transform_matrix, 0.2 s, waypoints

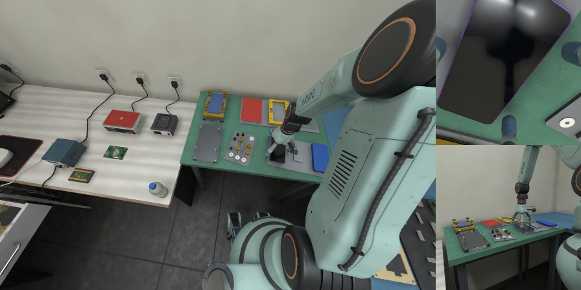R 389 -83 854, 0 -1 -100, 27 96 -1, 113, tips 0 -70 146, 53 32 147, -53 32 147. Base. Camera 39 210 1503, 49 0 -87, -1 -100 0
matrix: -0.964 0.266 0.003 0.389 0.266 0.964 -0.008 -0.083 -0.005 -0.007 -1.000 0.854; gripper: 0.113; thumb: 0.000 -0.070 0.146; index: 0.053 0.032 0.147; middle: -0.053 0.032 0.147
base: 0.000 0.000 0.000

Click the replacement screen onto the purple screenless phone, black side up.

gripper: 0.111; thumb: 0.000 -0.064 0.146; index: 0.055 0.032 0.146; middle: -0.055 0.032 0.147
